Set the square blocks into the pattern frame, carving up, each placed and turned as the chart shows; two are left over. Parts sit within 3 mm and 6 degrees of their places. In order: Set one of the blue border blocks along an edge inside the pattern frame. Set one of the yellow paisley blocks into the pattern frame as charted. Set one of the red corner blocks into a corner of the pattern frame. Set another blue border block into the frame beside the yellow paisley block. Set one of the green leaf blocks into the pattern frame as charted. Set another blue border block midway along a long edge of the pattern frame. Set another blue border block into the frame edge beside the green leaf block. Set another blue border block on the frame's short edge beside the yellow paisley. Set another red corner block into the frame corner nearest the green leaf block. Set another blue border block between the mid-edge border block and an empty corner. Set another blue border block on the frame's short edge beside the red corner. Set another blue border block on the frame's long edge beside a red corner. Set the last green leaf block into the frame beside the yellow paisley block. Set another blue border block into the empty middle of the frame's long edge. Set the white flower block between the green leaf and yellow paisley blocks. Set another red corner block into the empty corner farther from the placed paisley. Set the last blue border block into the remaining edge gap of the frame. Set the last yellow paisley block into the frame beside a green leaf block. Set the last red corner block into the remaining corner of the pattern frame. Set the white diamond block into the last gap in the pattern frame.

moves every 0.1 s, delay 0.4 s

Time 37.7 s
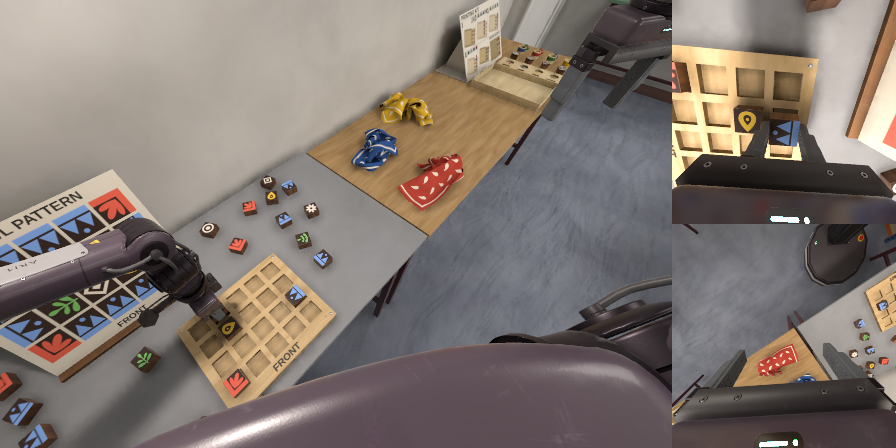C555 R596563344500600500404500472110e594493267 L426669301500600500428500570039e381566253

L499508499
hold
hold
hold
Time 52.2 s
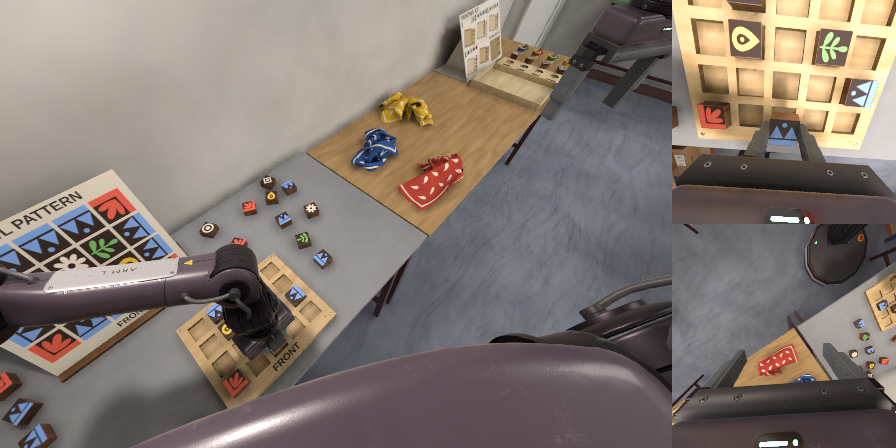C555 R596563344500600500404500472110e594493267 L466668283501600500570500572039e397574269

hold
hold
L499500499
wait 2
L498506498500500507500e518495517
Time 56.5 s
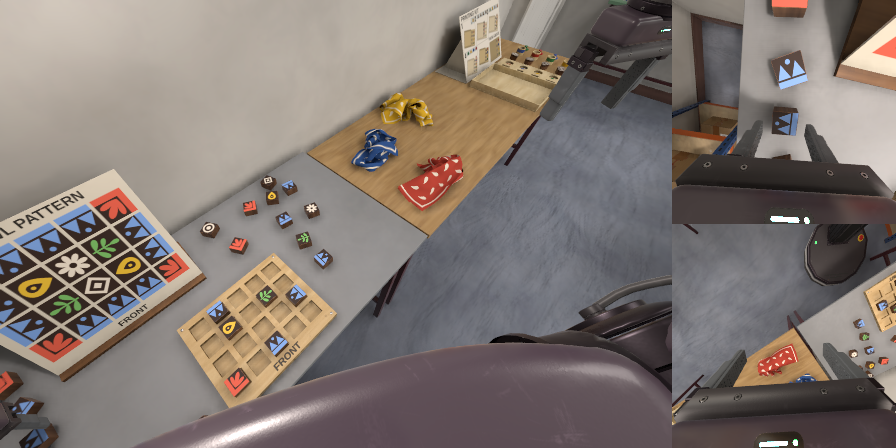C555 R596563344500600500404500472110e595493268 L350671239501600500562500579060e376553188

L501500500
L502500501
L502499500
hold
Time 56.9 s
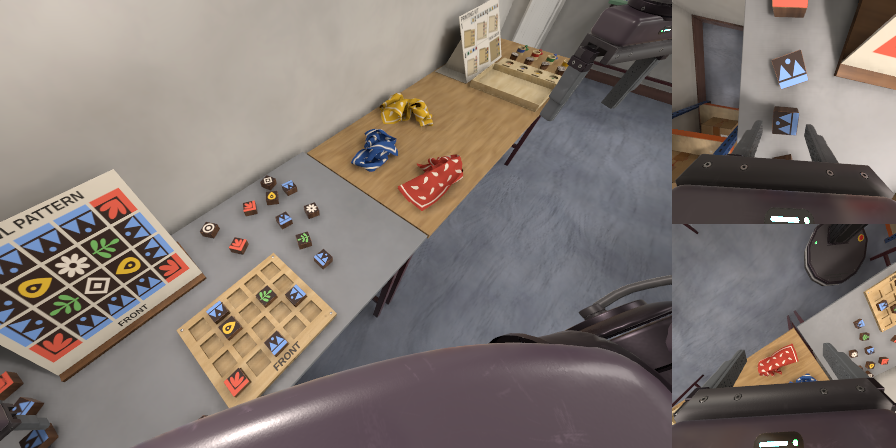C554 R596563344500600500404500472110e595493268 L350671239500600500562500579060e375553188

L501499499
hold
L501504499
L501513499
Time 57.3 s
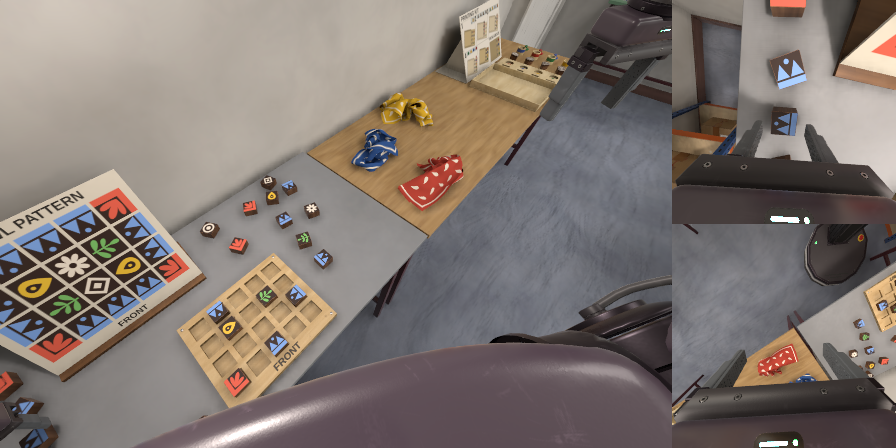C555 R596563344500600500404500472110e595493268 L351671239500600500562500579060e376553188

L501516500500500500473
L500513500
L501508499500500500469
hold
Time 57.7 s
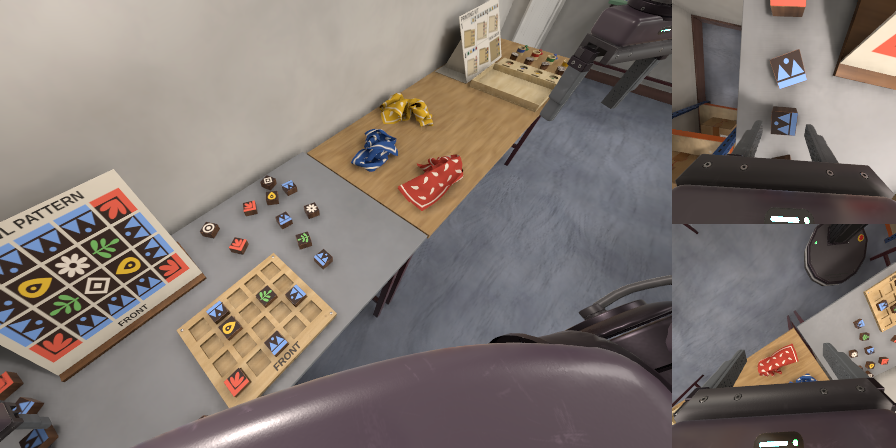C554 R596563344500600500404500472110e595493268 L351672239500600500562500578060e375553190

hold
hold
hold
hold
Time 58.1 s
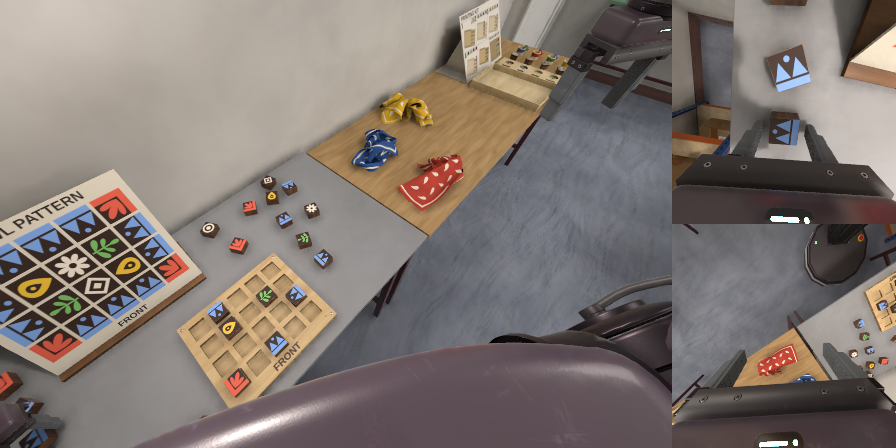C555 R596563344500600500404500472110e595493268 L351678239500600500562500578060e374554192

L500494500
L500485500e505500490
L504477502e507500485
L510474505
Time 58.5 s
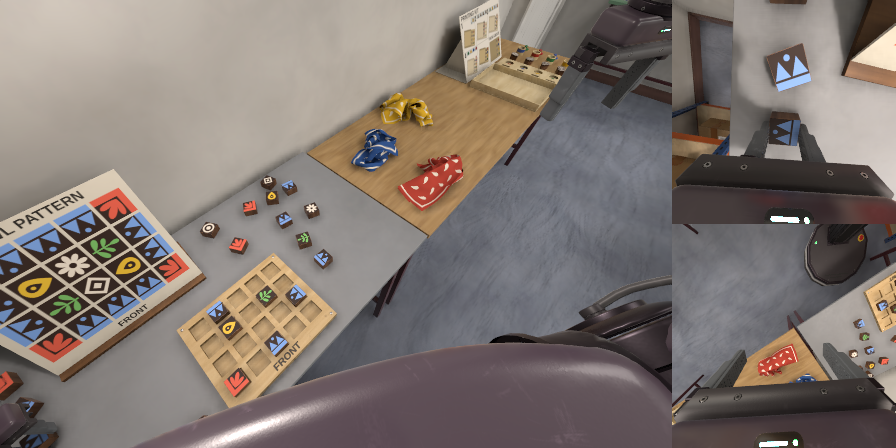C554 R596563344500600500404500472110e595493268 L351678239500600500562500579039e374554193

L520477512
L532484522500501500500
L542491531
L550496537500501500500
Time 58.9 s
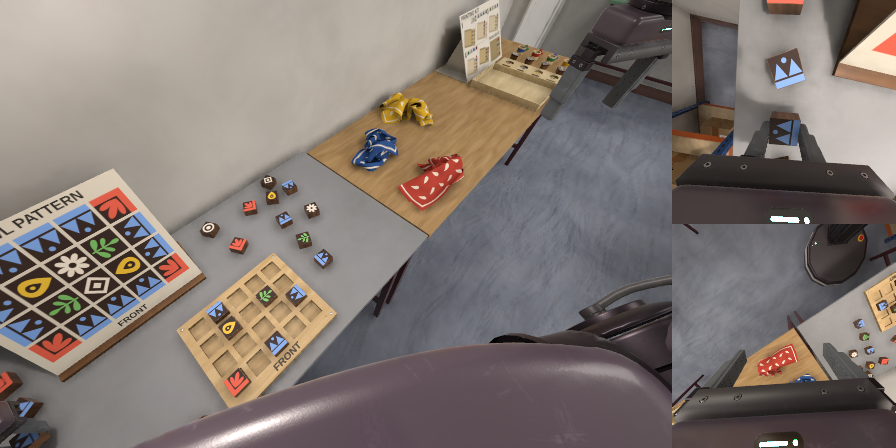C554 R596563344500600500404500472110e595493268 L353669240500600500562500579039e376553186

L553499539500501500500
L555500539500502499500
L555500538
L554499539500501500500e493506555
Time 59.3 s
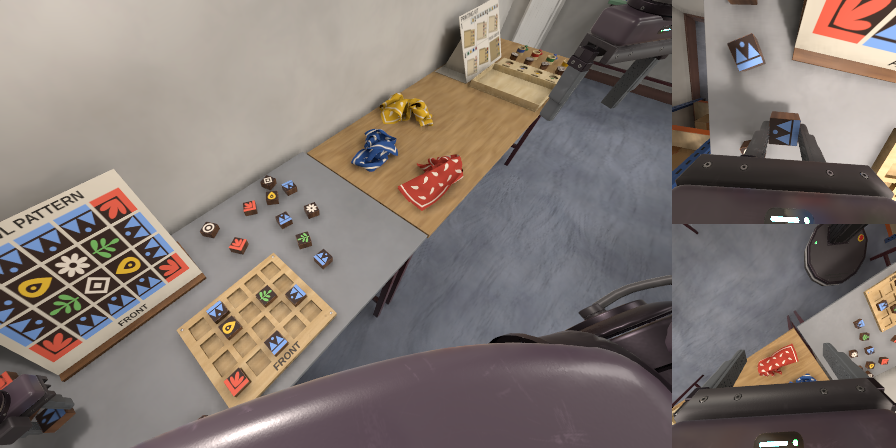C554 R596563345500600500404500472110e594493269 L367665251500600500563500578039e375553189

L554499539500501500500e498505562
L554499539501502500500e504506563
L554499538e511506565
L554499538500501500500
